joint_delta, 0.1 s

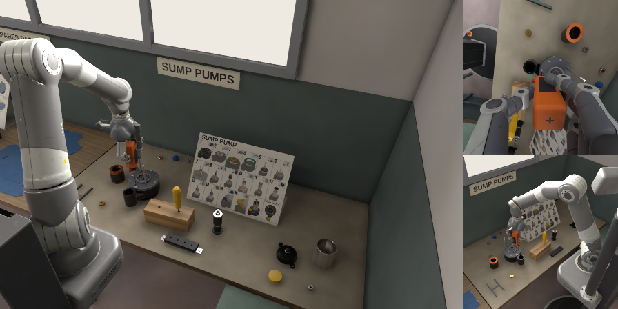R joints -41 20 -26 112 -4 57 -19, 527 161 247, 3 0 -100, 97 25 3, 35, tips 0 -21 175, 30 15 177, 0 37 178, -30 16 177. Torso joints 788. Base. Camera -296 -571 1029, 76 28 -59, 37 -93 4

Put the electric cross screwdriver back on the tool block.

R496481496494480526500485t500521491i500501500m500463488r500502500
